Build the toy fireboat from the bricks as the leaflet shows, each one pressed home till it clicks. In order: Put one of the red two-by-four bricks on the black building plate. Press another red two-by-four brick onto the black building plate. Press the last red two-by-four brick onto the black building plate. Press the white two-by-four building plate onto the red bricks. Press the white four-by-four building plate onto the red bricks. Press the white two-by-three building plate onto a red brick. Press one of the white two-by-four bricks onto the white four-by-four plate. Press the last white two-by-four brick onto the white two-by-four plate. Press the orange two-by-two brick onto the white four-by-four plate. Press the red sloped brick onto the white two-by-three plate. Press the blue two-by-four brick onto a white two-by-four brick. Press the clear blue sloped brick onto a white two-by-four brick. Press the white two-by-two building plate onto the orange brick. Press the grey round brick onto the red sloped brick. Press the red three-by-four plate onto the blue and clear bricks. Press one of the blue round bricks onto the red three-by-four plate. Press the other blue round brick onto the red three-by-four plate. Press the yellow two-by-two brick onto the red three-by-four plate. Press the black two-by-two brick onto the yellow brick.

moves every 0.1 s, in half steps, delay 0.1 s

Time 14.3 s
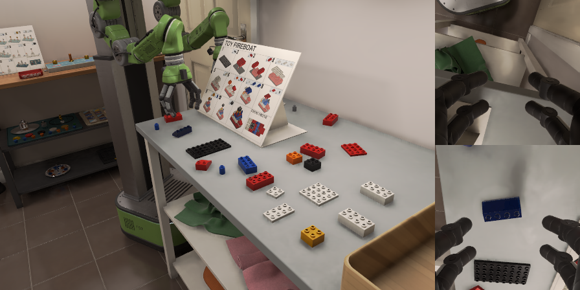C526 R465596518505600493579500562076t518454646i518546646m482546646r482454646e413556577 L507600615507599493572500569043t518530647i518471646m482471646r482529646e454567673

L587504474498502498500
L586502456498504498500
L576500441497504496500
L568498430
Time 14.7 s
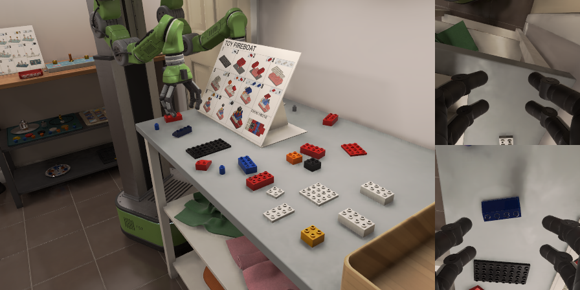C526 R466596518505600493579500562076t518454646i518546646m482546646r482454646e413556577 L525601608507599491574500567043t518530647i518471646m482471646r482529646e465567663

L558496422497504496500
L556498418
L554498419495502497500
L552498417495504497500
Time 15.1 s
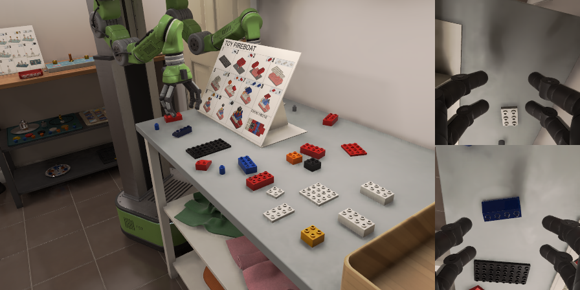C526 R466596518505600493579500562076t518454646i518546646m482546646r482454646e413556577 L539601591508599491575500566043t518530647i518471646m482471646r482529646e479564649

L549498415495504497500
L547496414495502497500
L547496414495502497500
L544496418495504497500
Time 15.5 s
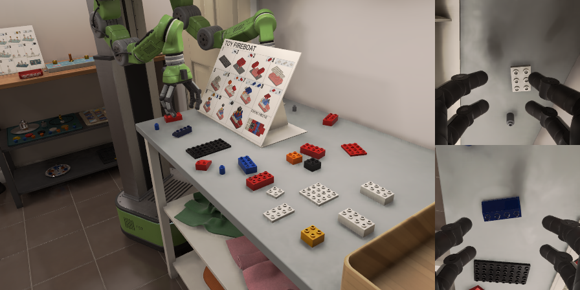C526 R466596518505600493579500562076t518454646i518546646m482546646r482454646e413556577 L550601572509599489577500564043t518530647i518471646m482471646r482529646e491557635

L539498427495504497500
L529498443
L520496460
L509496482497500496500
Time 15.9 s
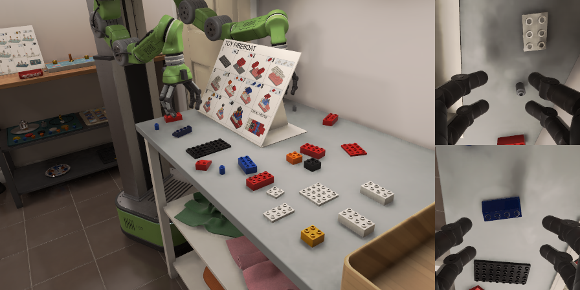C526 R466596517505600493579500562076t518454646i518546646m482546646r482454646e413556577 L558601557509599488578500562043t518530647i518471646m482471646r482529646e500546623

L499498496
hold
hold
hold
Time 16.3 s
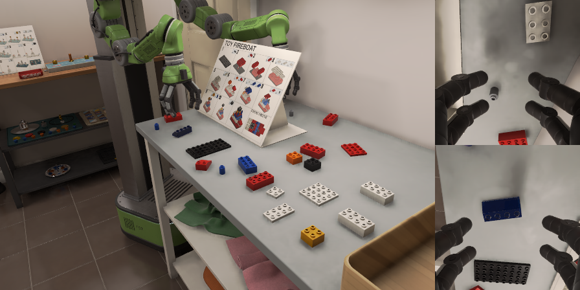C526 R466596518505600493579500562076t518454646i518546646m482546646r482454646e413556577 L559601555511599487578500562043t518530647i518471646m482471646r482529646e501544621

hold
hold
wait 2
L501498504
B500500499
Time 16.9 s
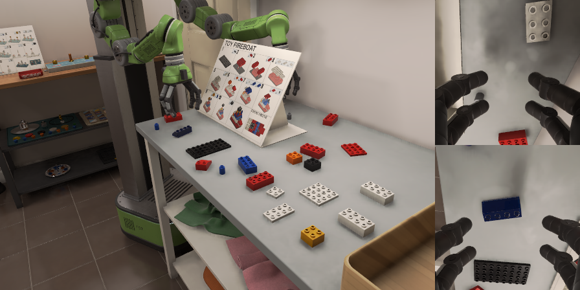C526 R466596517505600493579500562076t518454646i518546646m482546646r482454646e413556577 L559601555511599487578500562043t518530647i518471646m482471646r482529646e500544621

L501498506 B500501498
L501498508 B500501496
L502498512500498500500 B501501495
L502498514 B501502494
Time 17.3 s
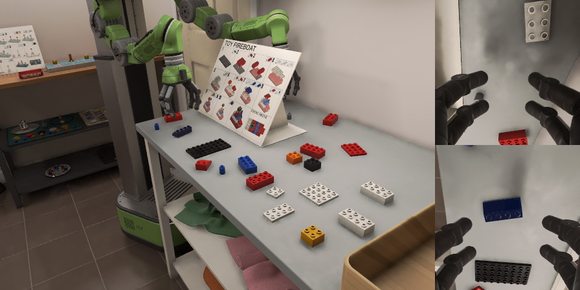C526 R465596517505600493579500561076t518454646i518546646m482546646r482454646e413556577 L559601555511599487579500562043t518530647i518471646m482471646r482529646e501544621

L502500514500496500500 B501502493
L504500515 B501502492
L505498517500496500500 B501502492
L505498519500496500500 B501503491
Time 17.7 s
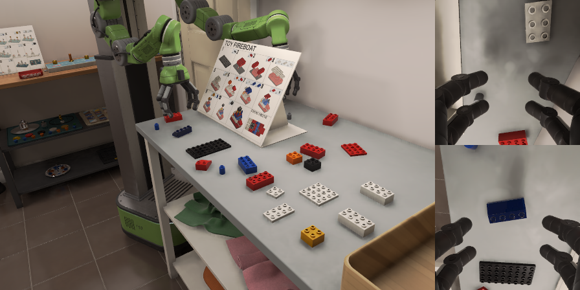C526 R463596517505600493580500559076t518454646i518546646m482546646r482454646e412556578 L559601555511599487579500562043t518530647i518471646m482471646r482529646e501546621

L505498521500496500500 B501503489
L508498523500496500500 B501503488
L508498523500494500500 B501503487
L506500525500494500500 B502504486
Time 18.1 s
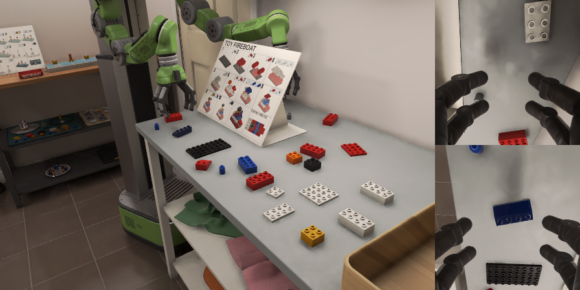C526 R460596516505600493582500557076t518454646i518546646m482546646r482454646e411556579 L559601556511598487579500562043t518530647i518471646m482471646r482529646e502547622

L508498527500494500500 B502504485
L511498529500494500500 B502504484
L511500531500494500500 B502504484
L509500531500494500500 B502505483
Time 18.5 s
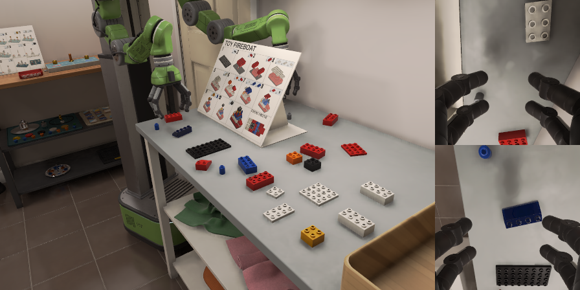C526 R456596515504600493585500553076t518454646i518546646m482546646r482454646e410556580 L559601555511598486578500562043t518530647i518471646m482471646r482529646e502550622

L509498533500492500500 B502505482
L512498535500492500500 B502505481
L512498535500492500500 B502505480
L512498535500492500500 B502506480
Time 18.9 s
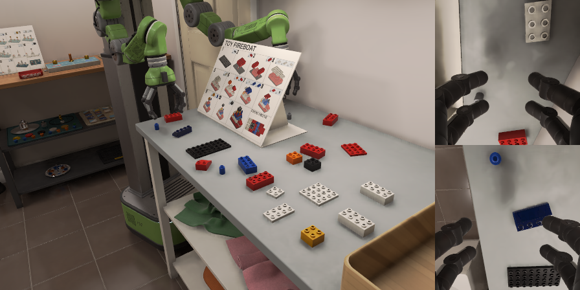C526 R451596514504600492588500548076t518454646i518546646m482546646r482454646e409556581 L559601555511598486578500562043t518530647i518471646m482471646r482529646e503552623

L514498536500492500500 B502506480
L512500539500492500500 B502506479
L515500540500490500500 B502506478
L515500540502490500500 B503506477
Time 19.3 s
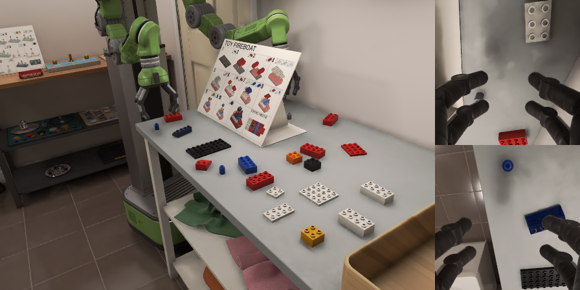C526 R445596514504600492591500543076t518454646i518546646m482546646r482454646e407556583 L559601556511598486578500562043t518530647i518471646m482471646r482529646e504555623

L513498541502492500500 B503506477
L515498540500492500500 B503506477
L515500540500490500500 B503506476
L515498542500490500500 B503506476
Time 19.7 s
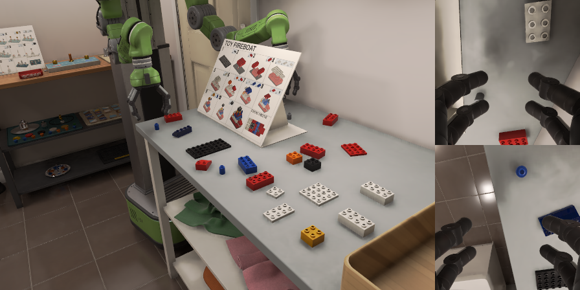C526 R439596513503600492593500536076t518454646i518546646m482546646r482454646e406556585 L559601555511598486579500562043t518530647i518471646m482471646r482529646e506557623

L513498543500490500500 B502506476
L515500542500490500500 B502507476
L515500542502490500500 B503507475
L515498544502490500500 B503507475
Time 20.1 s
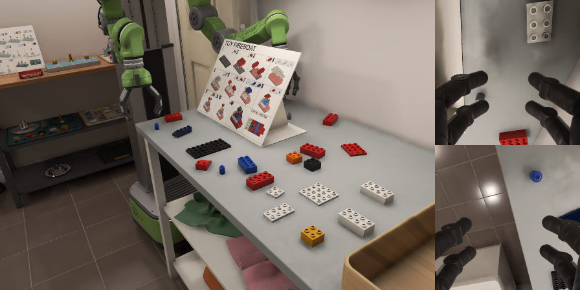C526 R432596514502600492596500529076t518454646i518546646m482546646r482454646e404556588 L559601555511598486578500562043t518530647i518471646m482471646r482529646e506560623

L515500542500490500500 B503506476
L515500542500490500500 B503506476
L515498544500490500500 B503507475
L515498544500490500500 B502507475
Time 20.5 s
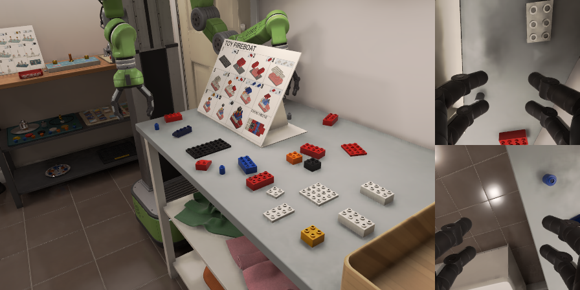C526 R425596514502600492598500522076t518454646i518546646m482546646r482454646e403556590 L559601555511598486578500562043t518530647i518471646m482471646r482529646e507562623

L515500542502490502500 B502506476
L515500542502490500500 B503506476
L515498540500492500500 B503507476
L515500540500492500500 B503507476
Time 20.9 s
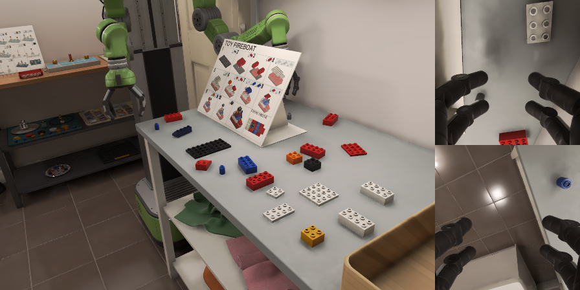C526 R418596516501600491599500514076t518454646i518546646m482546646r482454646e402556593 L559601555511598486578500562043t518530647i518471646m482471646r482529646e508564623

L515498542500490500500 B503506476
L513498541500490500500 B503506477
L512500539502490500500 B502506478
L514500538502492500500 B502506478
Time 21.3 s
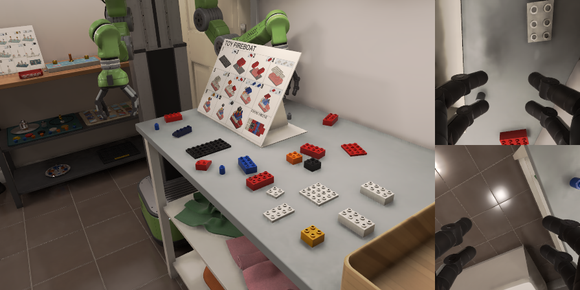C526 R411596517500600491600500507076t518454646i518546646m482546646r482454646e401556596 L559601555511598486578500562043t518530647i518471646m482471646r482529646e509565623

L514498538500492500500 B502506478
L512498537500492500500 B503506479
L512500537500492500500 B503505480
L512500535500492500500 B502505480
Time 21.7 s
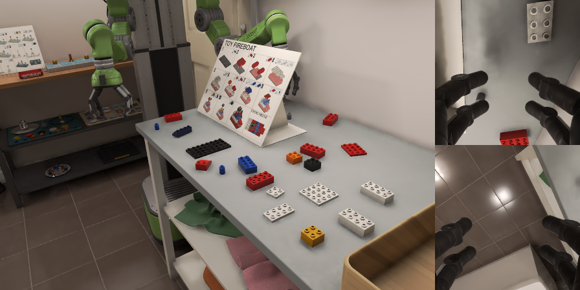C526 R405596519500600491600500500076t518454646i518546646m482546646r482454646e400556598 L559601555511598486579500562043t518530647i518471646m482471646r482529646e510566622

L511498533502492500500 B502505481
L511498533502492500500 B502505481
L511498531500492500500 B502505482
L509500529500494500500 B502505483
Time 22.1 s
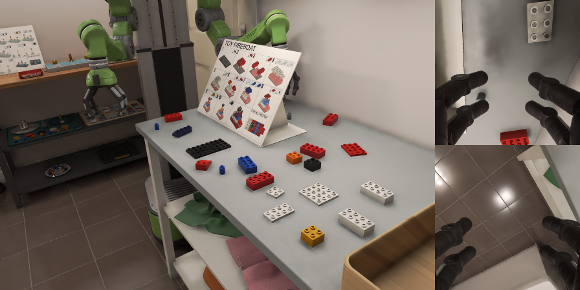C526 R400596521499600491600500494076t518454646i518546646m482546646r482454646e400556601 L558601555511598486579500562043t518530647i518471646m482471646r482529646e510567622

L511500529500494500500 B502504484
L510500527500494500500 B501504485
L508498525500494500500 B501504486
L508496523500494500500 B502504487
